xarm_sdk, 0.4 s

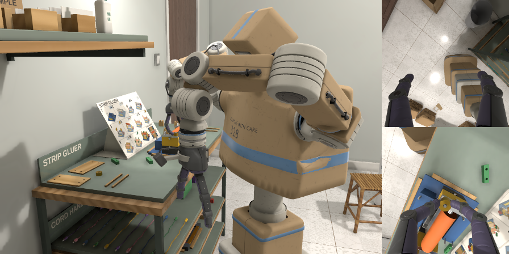R 95 -596 940, 0 0 -100, 96 -27 0, 18, tips 0 -18 145, 0 17 145. L 391 220 995, 0 0 -100, 0 -100 0, 126, tips 0 75 146, 0 -74 147. Base. Camera 689 852 1354, -41 -88 -24, -91 42 -1
right.set_servo_cartesian([95.3, -595.6, 940.0, -179.9, -0.1, 74.5])
right.set_gripper_position(118)
right.move_thumb(0.0, -17.5, 144.9)
right.move_index(0.0, 16.6, 145.5)
left.set_servo_cartesian([391.2, 220.2, 994.8, 180.0, 0.1, 0.0])
left.set_gripper_position(850)
left.move_thumb(0.0, 74.6, 146.0)
left.move_index(0.0, -74.0, 146.6)
base.move(0.0, 0.0, 0.0)

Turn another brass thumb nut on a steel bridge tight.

right.set_servo_cartesian([94.3, -599.7, 940.3, -179.9, 0.3, 74.1])
right.set_gripper_position(170)
right.move_thumb(0.0, -22.2, 145.1)
right.move_index(0.0, 19.9, 145.7)
left.set_servo_cartesian([391.0, 219.2, 995.0, 180.0, 0.1, 0.0])
base.move(0.1, -0.1, 0.0)
